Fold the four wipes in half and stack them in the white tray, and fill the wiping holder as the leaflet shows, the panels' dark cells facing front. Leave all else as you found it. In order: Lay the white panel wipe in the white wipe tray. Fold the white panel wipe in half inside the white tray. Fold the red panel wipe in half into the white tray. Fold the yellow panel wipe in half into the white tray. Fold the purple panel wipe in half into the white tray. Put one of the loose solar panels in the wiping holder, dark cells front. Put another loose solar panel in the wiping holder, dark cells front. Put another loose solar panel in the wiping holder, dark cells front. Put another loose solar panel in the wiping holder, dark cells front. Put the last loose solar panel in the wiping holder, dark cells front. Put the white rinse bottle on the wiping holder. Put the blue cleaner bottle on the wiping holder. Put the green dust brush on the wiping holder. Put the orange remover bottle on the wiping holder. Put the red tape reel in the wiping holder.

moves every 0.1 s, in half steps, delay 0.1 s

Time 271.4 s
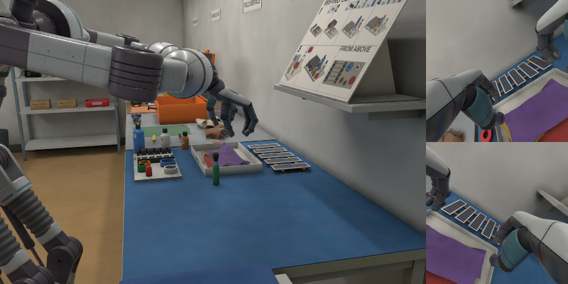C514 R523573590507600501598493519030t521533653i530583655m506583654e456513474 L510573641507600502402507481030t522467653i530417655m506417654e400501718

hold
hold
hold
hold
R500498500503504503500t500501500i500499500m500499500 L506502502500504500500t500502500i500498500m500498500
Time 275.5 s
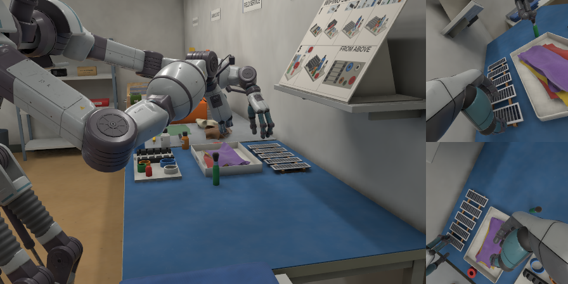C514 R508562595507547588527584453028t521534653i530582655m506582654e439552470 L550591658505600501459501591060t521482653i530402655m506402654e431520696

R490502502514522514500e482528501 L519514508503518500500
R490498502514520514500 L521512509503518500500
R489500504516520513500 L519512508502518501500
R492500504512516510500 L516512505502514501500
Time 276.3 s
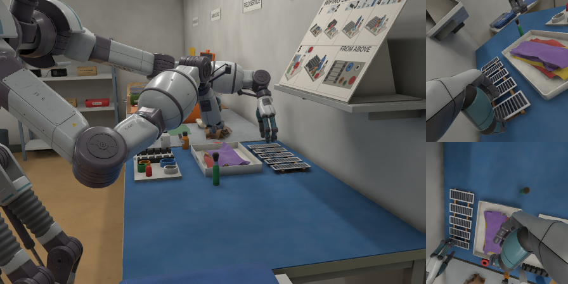C514 R505561596523533592503594466028t521534653i530582655m506582654e432561471 L557595660505600501480500598060t521482653i530402655m506402654e445523683

hold
L498506499
L497514500
L496522499
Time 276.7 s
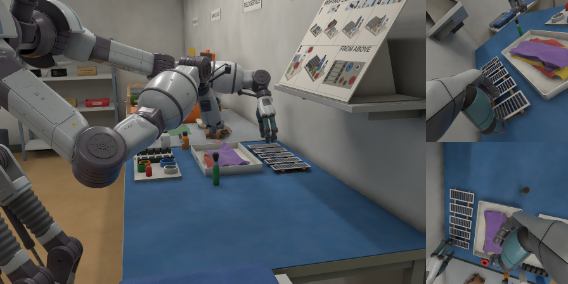C514 R505561596523533592503594466028t521534653i530582655m506582654e432561471 L557596660505600501480500598060t521482653i530402655m506402654e444523683

L496526499
L496526499
L497522500
L498516499
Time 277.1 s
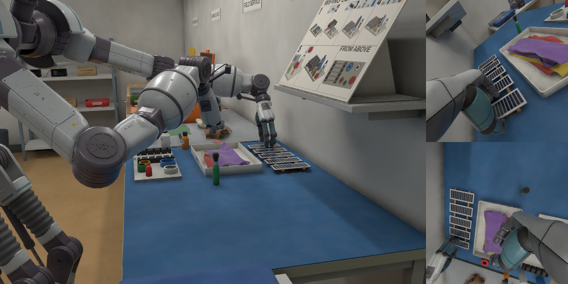C514 R505561596523533592503594466028t521534653i530582655m506582654e432561471 L556601660505600501480500598060t521482653i530402655m506402654e444526682

L498514499
L499512502
L499512502
L500508500
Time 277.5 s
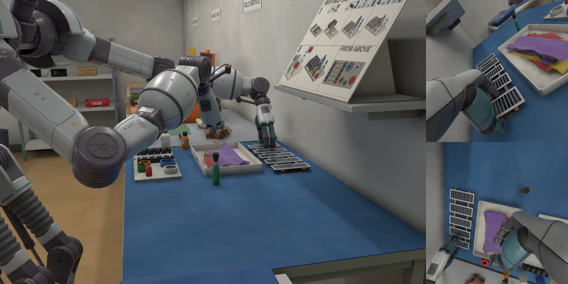C514 R505561596523533592503594466028t521534653i530582655m506582654e432561471 L556604660505600501480500598060t521482653i530402655m506402654e444527681

L500508500
hold
hold
hold
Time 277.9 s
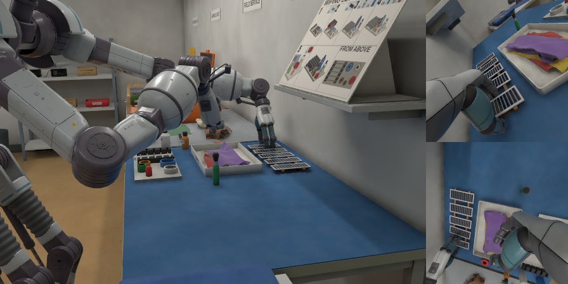C514 R505561596523533592503594466028t521534653i530582655m506582654e432561471 L556605660506600501480500598060t521482653i530402655m506402654e444528681

L500502500m499499501
L500500500
hold
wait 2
Lm500501500
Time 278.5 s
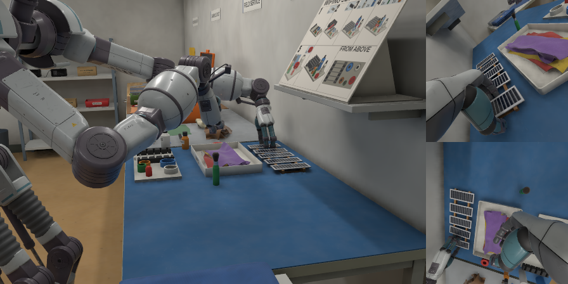C514 R505561596523533592503594466028t521534653i530582655m506582654e432561471 L556605660505600501480500598061t521482653i530402655m505401655e444528681

Lt500496500i500504500m501504500
Lt500493500i500508500m501508500
Lt500490500i500506500m500506500
Lt500496500i500506500m500506500
Lt500499499i500503499m500502499
